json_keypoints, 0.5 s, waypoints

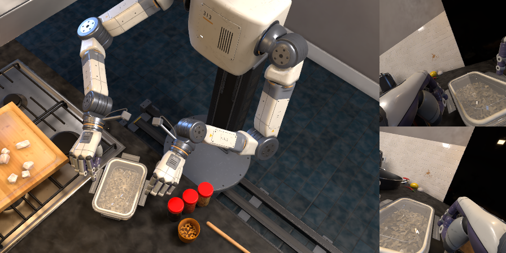R 703 8 74, 39 48 -79, 80 25 54, 0, tips 21 44 81, 18 48 125, 6 44 74, -10 41 66, -22 39 59. L 627 160 75, 61 -7 -79, -74 -39 -54, 0, tips 21 -45 80, 17 -48 124, 6 -44 74, -10 -40 66, -22 -39 60. Camera 1027 523 1238, -47 -30 -83, -64 76 9
{"right": {"points": [656.9, -49.4, 169.0, 695.3, 5.6, 69.0, 711.3, 10.6, 79.9], "thumb": [20.9, 43.9, 80.6], "index": [17.6, 47.7, 124.5], "middle": [6.1, 43.7, 74.3], "ring": [-9.6, 40.5, 66.2], "little": [-22.3, 39.1, 59.4]}, "left": {"points": [553.0, 168.8, 169.2, 619.2, 156.4, 69.3, 634.1, 164.2, 80.2], "thumb": [20.8, -44.6, 80.4], "index": [17.5, -47.5, 124.5], "middle": [6.0, -43.6, 74.2], "ring": [-10.1, -40.2, 66.4], "little": [-21.9, -38.7, 59.8]}}

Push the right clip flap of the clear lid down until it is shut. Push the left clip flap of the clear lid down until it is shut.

{"right": {"points": [654.7, -43.6, 150.4, 693.2, 11.3, 50.3, 709.2, 16.2, 61.2], "thumb": [20.9, 43.8, 80.5], "index": [17.6, 47.8, 125.0], "middle": [6.0, 43.8, 74.9], "ring": [-9.5, 40.6, 66.1], "little": [-22.3, 39.1, 59.3]}, "left": {"points": [556.0, 164.2, 150.9, 622.1, 151.9, 51.0, 636.9, 159.7, 61.9], "index": [17.4, -47.6, 124.8], "middle": [5.9, -43.4, 74.5], "ring": [-10.2, -40.2, 66.5], "little": [-21.8, -38.8, 59.8]}}
